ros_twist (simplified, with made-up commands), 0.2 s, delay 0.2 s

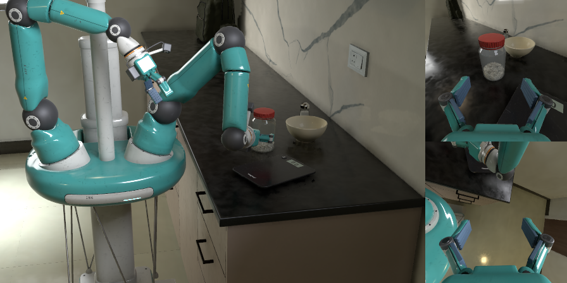R 283 173 277, 31 50 -81, 87 19 45, 96. L 154 485 99, -81 52 -28, 55 83 -7, 96. Camera 1849 2 770, -91 18 -37, 19 98 0

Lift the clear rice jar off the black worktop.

right_twist: {linear: {x: 0.000, y: 0.000, z: 0.000}, angular: {x: 0.00, y: 0.00, z: 0.00}}
right_gripper: {position: 0.096}
left_twist: {linear: {x: -0.044, y: 0.023, z: -0.038}, angular: {x: 0.29, y: 0.19, z: 0.15}}
left_gripper: {position: 0.096}
